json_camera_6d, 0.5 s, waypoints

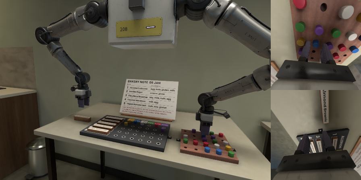R -335 95 931, -2 99 16, 32 -15 94, 39. L 368 219 765, -2 99 16, -32 15 -93, 34. Camera 372, 2 -99 -16
{"right": {"position": [-0.335, 0.095, 0.931], "rotation": [-0.947, -0.070, 0.312, 0.319, -0.150, 0.936], "gripper": 0.039}, "left": {"position": [0.368, 0.219, 0.765], "rotation": [0.946, 0.074, -0.317, -0.325, 0.148, -0.934], "gripper": 0.034}}

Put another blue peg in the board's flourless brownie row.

{"right": {"position": [-0.334, 0.095, 0.931], "rotation": [-0.947, -0.070, 0.312, 0.319, -0.150, 0.936], "gripper": 0.039}, "left": {"position": [0.367, 0.240, 0.768], "rotation": [0.945, 0.073, -0.317, -0.325, 0.148, -0.934], "gripper": 0.013}}
